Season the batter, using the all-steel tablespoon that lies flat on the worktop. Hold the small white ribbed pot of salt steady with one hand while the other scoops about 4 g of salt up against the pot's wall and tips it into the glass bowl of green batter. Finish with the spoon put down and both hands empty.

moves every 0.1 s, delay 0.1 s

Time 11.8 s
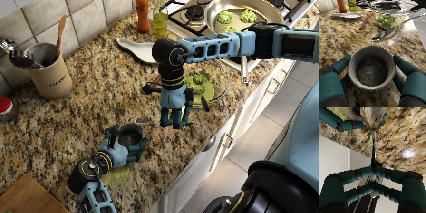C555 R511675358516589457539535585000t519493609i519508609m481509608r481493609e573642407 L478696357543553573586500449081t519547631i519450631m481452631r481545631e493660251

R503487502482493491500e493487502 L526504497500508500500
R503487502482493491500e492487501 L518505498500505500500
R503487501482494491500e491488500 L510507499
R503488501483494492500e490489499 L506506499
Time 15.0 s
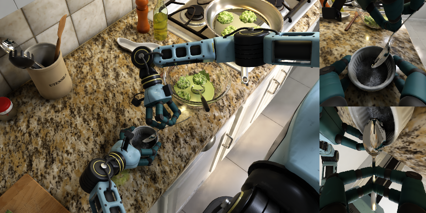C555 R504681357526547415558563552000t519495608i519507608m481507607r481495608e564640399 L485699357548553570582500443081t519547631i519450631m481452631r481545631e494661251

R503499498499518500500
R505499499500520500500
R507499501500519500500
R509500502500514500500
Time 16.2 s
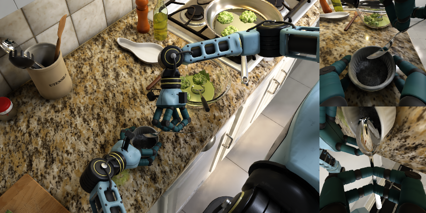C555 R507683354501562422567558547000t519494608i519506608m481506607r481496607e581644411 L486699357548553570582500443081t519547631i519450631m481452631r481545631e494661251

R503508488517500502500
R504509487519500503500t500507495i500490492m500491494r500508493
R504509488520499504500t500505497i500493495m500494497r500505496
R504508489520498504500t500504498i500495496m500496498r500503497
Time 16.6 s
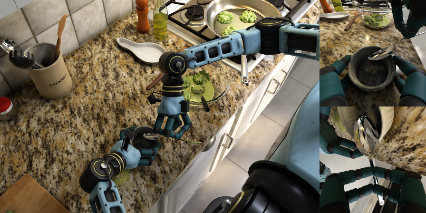C555 R508687350499578438565548559000t519494608i519506608m481506607r481495608e580641412 L486699357548553570582500443081t519547631i519450631m481452631r481545631e494661251

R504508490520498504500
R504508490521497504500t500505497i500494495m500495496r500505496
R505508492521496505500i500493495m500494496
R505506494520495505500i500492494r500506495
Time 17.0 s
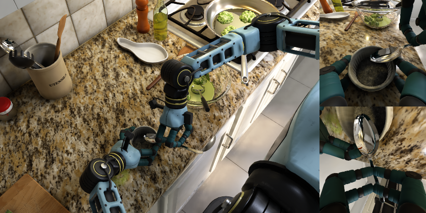C555 R508690347497591458560535571000t519495608i519507609m481506607r481495608e575637412 L486699357548553570582500443081t519547631i519450631m481452631r481545631e494661251

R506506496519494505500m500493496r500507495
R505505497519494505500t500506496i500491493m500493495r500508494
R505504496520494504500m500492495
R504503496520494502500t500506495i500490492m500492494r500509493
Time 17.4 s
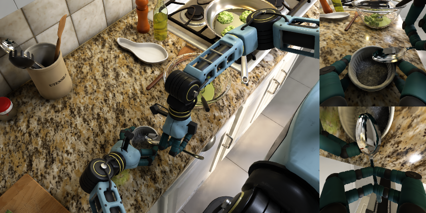C555 R510692347494597478554521582000t519495608i519507609m481506607r481495608e571634410 L486699357548553570582500443081t519547631i519450631m481452631r481545631e494661251

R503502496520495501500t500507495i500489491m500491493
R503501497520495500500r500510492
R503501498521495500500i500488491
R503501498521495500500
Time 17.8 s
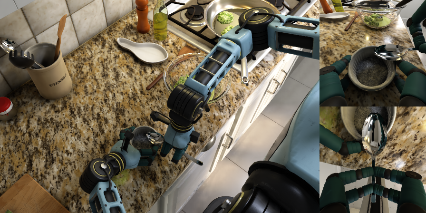C555 R510693346495600501549502587000t519495608i519506609m481506607r481495607e563630405 L485699357548553570582500443081t519547631i519450631m481452631r481545631e494661251

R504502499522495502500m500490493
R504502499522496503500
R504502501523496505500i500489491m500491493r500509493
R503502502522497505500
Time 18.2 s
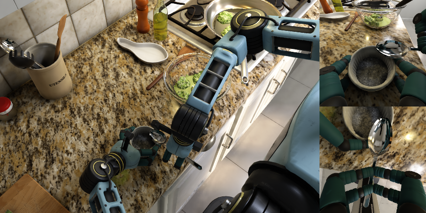C555 R511694347491596525545481587000t519496608i519506609m481506607r481495608e556626398 L485699357548553570582500443081t519547631i519450631m481452631r481545631e494661251

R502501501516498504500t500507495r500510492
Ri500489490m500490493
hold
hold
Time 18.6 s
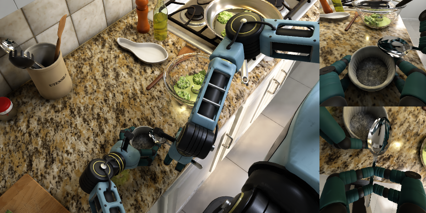C555 R511694347489593535544473585000t519496608i519506609m481506607r481495608e553625393 L485699357548553570582500443081t519547631i519450631m481452631r481545631e494661251

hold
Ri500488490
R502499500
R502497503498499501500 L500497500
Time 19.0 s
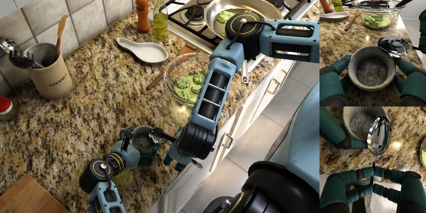C555 R511694347488593535544473585000t519496608i519506609m481506607r481495608e553625393 L485699357548553570582500443081t519547631i519450631m481452631r481545631e494661251

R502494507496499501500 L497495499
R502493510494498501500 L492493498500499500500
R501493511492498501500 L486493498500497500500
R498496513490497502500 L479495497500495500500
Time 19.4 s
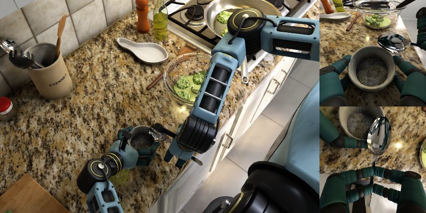C555 R511692350487595530543478588000t519496608i519506609m481506607r481495608e556624398 L483697356548553570583500444081t519547631i519450631m481452631r481545631e494660251

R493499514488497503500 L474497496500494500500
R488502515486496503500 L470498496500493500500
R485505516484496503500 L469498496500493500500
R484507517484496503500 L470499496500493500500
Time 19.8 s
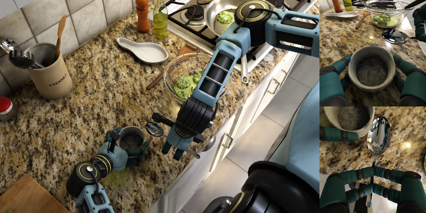C555 R508692354483597515540493591000t519496608i519506609m481506607r481495608e562625406 L473697355543553573587500450081t519547631i519450631m481452631r481545631e492659251

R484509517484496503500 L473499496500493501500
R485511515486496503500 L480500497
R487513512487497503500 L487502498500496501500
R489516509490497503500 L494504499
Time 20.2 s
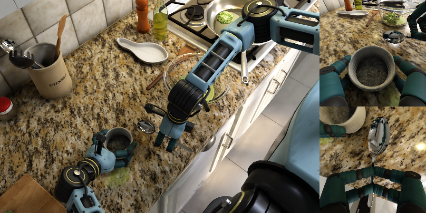C555 R502696359481598498536509593000t519496608i519506609m481506607r481495608e568628411 L465697354538553576589500455081t519547631i519450631m481452631r481545631e491659252

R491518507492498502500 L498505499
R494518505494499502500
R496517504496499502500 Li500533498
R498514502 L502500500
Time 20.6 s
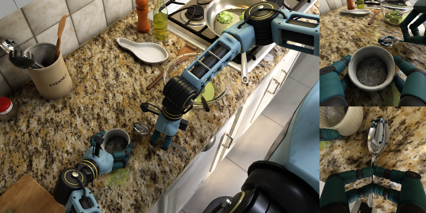C555 R499703361479597489534518592000t519496608i519506609m481506607r481495608e570631411 L464699354537553576590500456081t519547631i519450631m481452631r481545631e491659252

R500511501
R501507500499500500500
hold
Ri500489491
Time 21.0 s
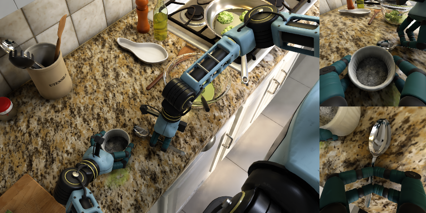C555 R499705361478597488533519592000t519496608i519506608m481506607r481495608e571633410 L464699354537553576590500456081t519547631i519450631m481452631r481545631e491659252

hold
hold
Rt500506495m500491493
Rt500504496i500492493m500493494r500508493
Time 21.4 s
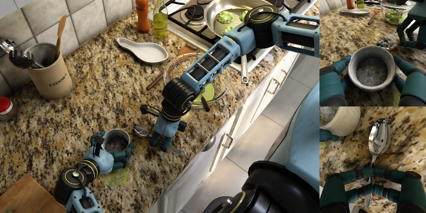C555 R499705361478597488534519592000t519495607i519506608m481506607r481495608e571633411 L464699354537553576590500456081t519547631i519450631m481452631r481545631e491659252

Rt500496499i500501497m500501498r500499497
R501500499t500484502i500514501m500514501r500485501
Rt500480502i500522502m500521502r500479502
R501499500t500483502m500518503r500480503
Ri500511501r500489501
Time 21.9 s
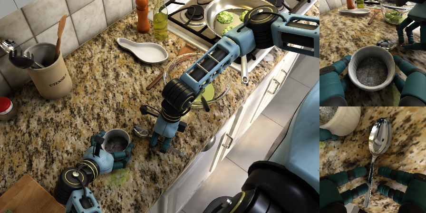C555 R499705361479597488533519592034t519475610i519525609m481524609r481476609e571633410 L464699354537553576590500456081t519547631i519450631m481452631r481545631e491659252

Rt500497500i500504500
Ri500501500m500501500r500499500
Rt500501500i500499500m500499500r500501500
R504499498502503499500t500501499i500498499m500498499r500502499
R508499494505506498500i500499500m500500499r500501500
R512500491508509497500t500502499i500497499m500497499r500503499
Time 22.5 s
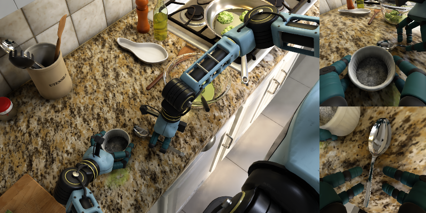C555 R499705360479597490536517592032t519476609i519524609m481524609r481476609e570633410 L464699354537553576590500456081t519547631i519450631m481452631r481545631e491659252

R514500490509510496500t500501500i500499500m500499500r500501500
R514500490509511496500
R514501490509511496500
R513502491507509496500
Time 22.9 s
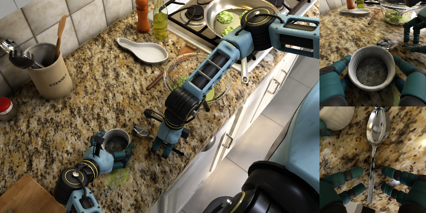C555 R503705357483599502547506588030t519477609i519523609m481523609r481477609e566632407 L464699354537553576590500456081t519547631i519450631m481452631r481545631e491659252

R511503493505506497500
R509504495503504498500
R507505496
R505504497
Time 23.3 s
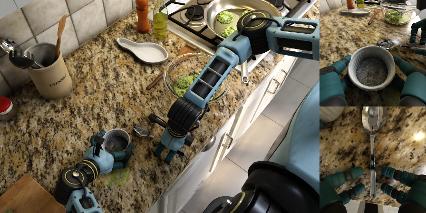C555 R506707355486599508552501585030t519477609i519523609m481523609r481477609e565633405 L464699354537553576590500456081t519547631i519450631m481452631r481545631e491659252

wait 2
Rr500499500
hold
R501501500m500501501r500499501
Rt500505500i500495500m500496501r500504501
hold
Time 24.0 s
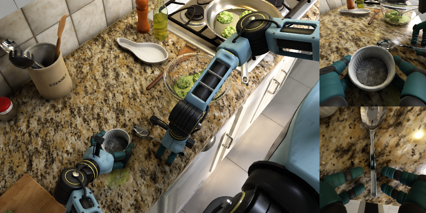C555 R507707355487599508553500585028t519478609i519522609m481523608r481477609e565633404 L464699354537553576590500456081t519547631i519450631m481452631r481545631e491659252

Rt500505500i500495500r500505500
Rt500505500i500495500m500495500r500505500
Rt500505500i500495500r500505500
Rt500505500i500495500m500496500r500504500
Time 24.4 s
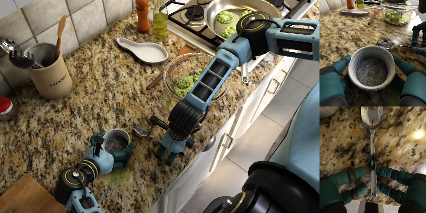C555 R507707355487599508553500585017t519484609i519517609m481518608r481483608e565633404 L464699354537553576590500456081t519547631i519450631m481452631r481545631e491659252

Rt500505500i500495500m500496501r500504501
Rt500505500i500495500m500496501r500504501
Rt500505500i500495500m500496501r500504501
Rt500505500i500495500m500496500r500504500
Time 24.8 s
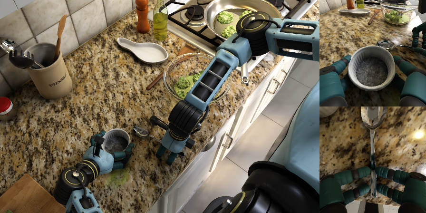C555 R507707355487599508553500585003t519491609i519510609m481513608r481488609e565633404 L464699354537553576590500456081t519547631i519450631m481452631r481545631e491659252

Rt500505500i500495500m500496500r500504500
Rt500499500i500501500m500498501r500504501
Rm500501501r500504501
Rt500502499i500497499m500499499r500501499
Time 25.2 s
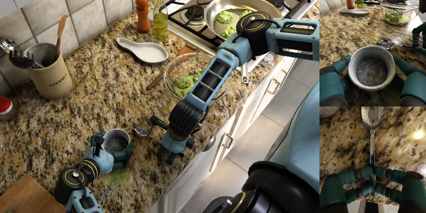C555 R507707355486599508553500585002t519492609i519510609m481511609r481491610e565633404 L464699354537553576590500456081t519547631i519450631m481452631r481545631e491659252

Rt500504498i500494497m500496497r500503497
Rt500504498m500495497r500504497
Rt500504497i500495497
Rr500504496
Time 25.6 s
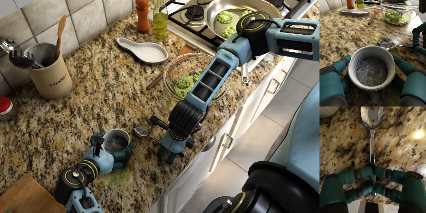C555 R507707355486599508553500585000t519492609i519508608m481509608r481491609e565633404 L464699354537553576590500456081t519547631i519450631m481452631r481545631e491659252

Rm500498499
hold
hold
R501495501t500505497i500494497m500496499r500506496
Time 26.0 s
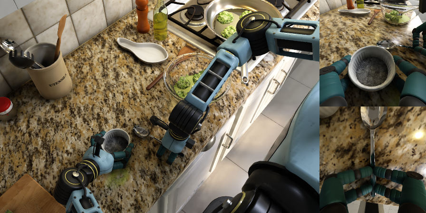C555 R507707355486599508553500585000t519492609i519508608m481509607r481491609e565633404 L464699354537553576590500456081t519547631i519450631m481452631r481545631e491659252

R501488501t500506495i500493495m500495497r500508494
R501478501t500507495i500492495m500494497
R502470500i500491494m500493496r500508494
R502465500498499499500t500507494i500490493m500492495r500509493
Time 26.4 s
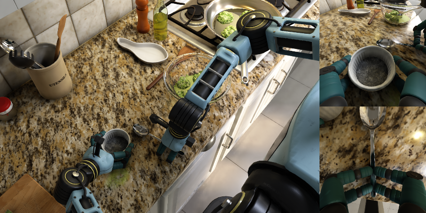C555 R507703355486599508553500585000t519493609i519508609m481510608r481492609e565631406 L464699354537553576590500456081t519547631i519450631m481452631r481545631e491659252

R502463501497498498500t500508494i500490492
R502465502494497496500 L502496500
R503467503491496495500t500508493i500489491m500490494r500510492 L504494500500501500500
R504471504488494494500t500508493i500488490m500490493 L509493501501502500500
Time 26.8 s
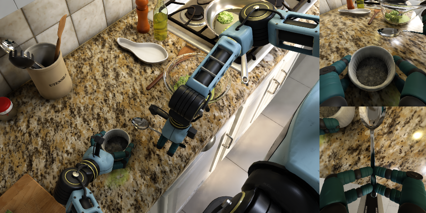C555 R507690355489599502550504586000t519493609i519508609m481510608r481492608e566626409 L464698354537553576590500456081t519547631i519450631m481452631r481545631e491659252

R504476505485493492500 L515494502501503500500
R505480505483492491500 L521496503500504500500
R505482505482492490500 L525497503500505500500
R505483505481492490500 L527498503500506500500
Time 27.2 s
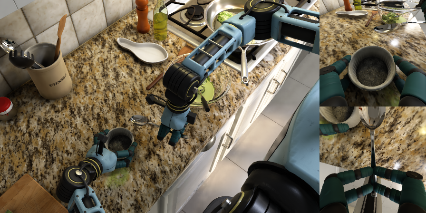C555 R508683356499599484544515589000t519493609i519508609m481509609r481493608e569626412 L470697355540553575588500453081t519547631i519450631m481452631r481545631e492659251

R505484505481492490500 L527498503500506500500
R505484505481492490500 L527499503500506500500
R505484505481492490500 L527499503500506500500
R505484505481492490500 L526499503500505500500
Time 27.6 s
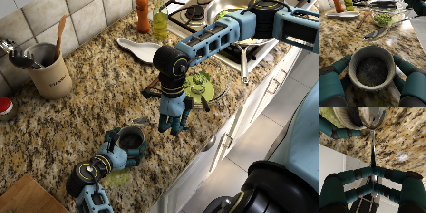C555 R510678357513592464538529588000t519493608i519507609m481509608r481493608e571627413 L479697356545553572585500447081t519547631i519450631m481452631r481545631e493660250

R505484505481492491500 L524499503500505500500
R505485504481492490500 L519501502
R505485504481491490500 L513502501
R505485504481491490500 L507504501
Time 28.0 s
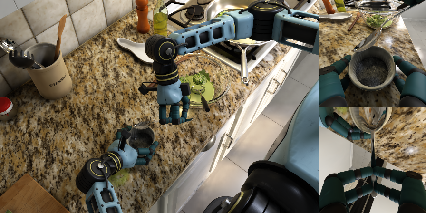C555 R511672358527580446534544583000t519494608i519507609m481509608r481493608e570629411 L485697356548553570582500443081t519547631i519450631m481452631r481545631e494660250

R505486504482492491500 L503505500501501500500
R504489503487495493500
Rt500508495m500490492r500510492
R502497501497499499500
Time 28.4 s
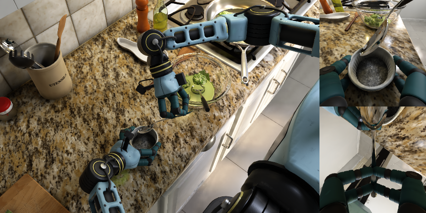C555 R512669359537568437533554577000t519494608i519507609m481509608r481493608e567630409 L485699357549552570582501443081t519547631i519450631m481452631r481545631e494661250

R502499500
hold
hold
R500504498497500498500
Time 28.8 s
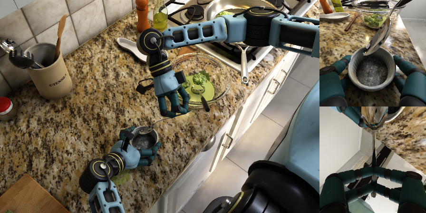C555 R513668359537567436533555577000t519494608i519507609m481508608r481494608e567631409 L485699357549553570582501443081t519547631i519450631m481452631r481545631e494661251

R499509497494501495500
R498513496491501493500
R497514496490502492500
R497514496489502492500
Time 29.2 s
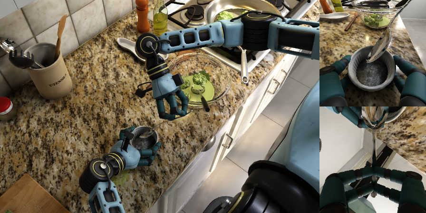C555 R512672358541559430537559571000t519494608i519507608m481508608r481494608e565633405 L485699357549553570582501443081t519547631i519450631m481452631r481545631e494661251

R497515496490502492500
R498515496490502493500
R498515497490502493500
R499515498
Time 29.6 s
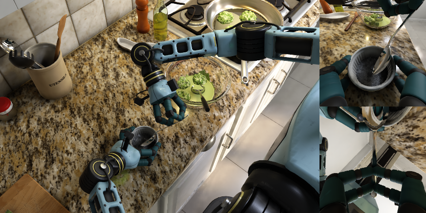C555 R510677357544544422545564562000t519494608i519507608m481508608r481494608e562637399 L485699357549553570582501443081t519547631i519450631m481452631r481545631e494661251

R500514499
R501510499
R501506499
R496503500
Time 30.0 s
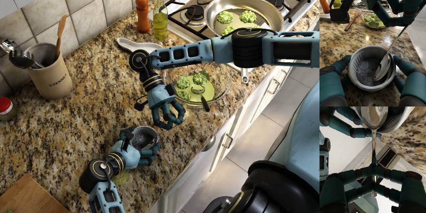C555 R510680357544542421546565560000t519494608i519506608m481508608r481494608e560638395 L485699357548553570582501443081t519547631i519450631m481452631r481545631e494661251

R492501501
R489500502500503499500
R490500502500506499500
R492500501501512499500 L502499500500500500500
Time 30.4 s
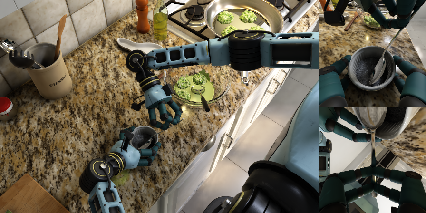C555 R506680357542542420547566559000t519494608i519506608m481509608r481494608e556636391 L485699357549553570582500443081t519547631i519450631m481452631r481545631e494661251

R495500500501516500500
R498500500501518500500
R501499499500517499500
R502499499500516499500
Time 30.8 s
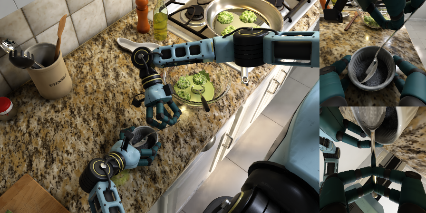C555 R504680357528543414556565551000t519494609i519506608m481509608r481494608e564640399 L485699357549553569582500443081t519547631i519450631m481452631r481545631e494661251

R501499498500516499500
R502500498500518499500
R504500498500521499500
R506500502500520499500
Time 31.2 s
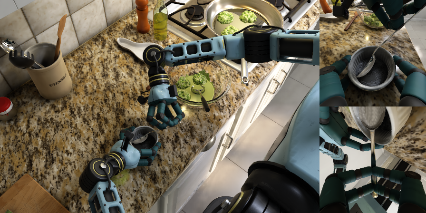C555 R504680356512543410565565539000t519494609i519506608m481509607r481495608e573643406 L485699357549553569582500442081t519547631i519450631m481452631r481545631e494661251

R508500504501516500500
R508501501504510500500
R507503497509505501500
R506505493513502502500
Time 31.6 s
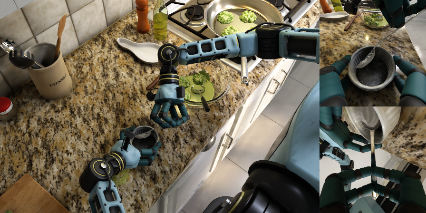C555 R506681356499547412569564534000t519494609i519506609m481509607r481495608e582645411 L486699357549553569582500442081t519547631i519450631m481452631r481545631e494661251

R505506492514501502500i500489491m500489493
R504504494511501502500
hold
Rt500509493m500489492
